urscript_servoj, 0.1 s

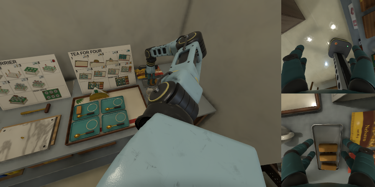R joints 40 101 -76 72 111 -60 23, 269 -682 851, 0 0 -100, 55 -83 0, 70, tips 18 -43 131, 19 43 131, -19 43 131, -19 -43 131. L joints 58 88 -44 130 -82 101 -35, 347 330 1032, 0 0 -100, 22 -98 0, 112, tips 19 66 131, 19 -66 131, -19 -66 131, -19 66 131. Torso joints 701. Base. Head -67 49. Camera 83 -73 1398, 26 -60 -75, -92 -40 0
servoj([0.6982, 1.7640, -1.3196, 1.2535, 1.9432, -1.0532, 0.3983]) # right
rq_move(96) # right
set_thumb([0.018, -0.043, 0.131]) # right
set_index([0.019, 0.043, 0.131]) # right
set_middle([-0.019, 0.043, 0.131]) # right
set_ring([-0.019, -0.043, 0.131]) # right
servoj([1.0072, 1.5403, -0.7724, 2.2659, -1.4303, 1.7583, -0.6150]) # left
rq_move(0) # left
set_thumb([0.019, 0.066, 0.131]) # left
set_index([0.019, -0.066, 0.131]) # left
set_middle([-0.019, -0.066, 0.131]) # left
set_ring([-0.019, 0.066, 0.131]) # left
set_torso([0.701])
set_base([0.000, 0.000, 0.0000])
set_head([-1.1619, 0.8515])

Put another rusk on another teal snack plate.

servoj([0.6844, 1.7397, -1.3637, 1.2105, 1.9824, -1.0094, 0.3540]) # right
set_thumb([0.019, -0.043, 0.131]) # right
set_base([0.000, 0.000, -0.0001])
